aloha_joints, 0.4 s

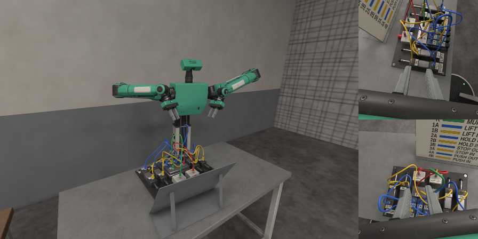R joints 116 71 -104 122 -89 61 -159, 558 -285 404, 47 31 -83, 53 -85 -1, 28. L joints 123 35 -117 124 98 -36 12, 493 10 376, 22 -54 -81, -96 -28 -7, 28. Torso joints 788. Base. Camera 1556 -603 706, -91 31 -29, 32 95 1
[2.151, 0.608, -2.046, 2.166, 1.702, -0.625, 0.210, 0.25, 2.018, 1.236, -1.822, 2.133, -1.554, 1.073, -2.768, 0.25, 0.788, 0.000, 0.000, 0.000]

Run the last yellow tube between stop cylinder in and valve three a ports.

done
